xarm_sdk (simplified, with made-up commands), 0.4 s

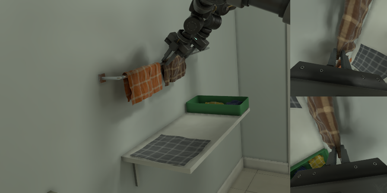R 742 -94 1170, 70 0 -71, 71 1 70, 14. L 740 96 1169, 71 1 -70, -70 0 -71, 14. Base. Camera 41 1253 1339, 57 -79 -23, -82 -56 -12
right.set_servo_cartesian([742.1, -94.2, 1169.7, 135.2, 0.2, 90.3])
right.set_gripper_position(105)
left.set_servo_cartesian([740.3, 95.5, 1169.3, -134.8, 0.1, -89.6])
left.set_gripper_position(108)
base.move(0.0, 0.0, 0.0)

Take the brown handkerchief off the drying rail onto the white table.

right.set_servo_cartesian([738.3, -93.5, 1174.6, 135.0, 0.3, 90.4])
right.set_gripper_position(70)
left.set_servo_cartesian([736.2, 95.4, 1174.3, -134.8, 0.1, -89.7])
left.set_gripper_position(70)
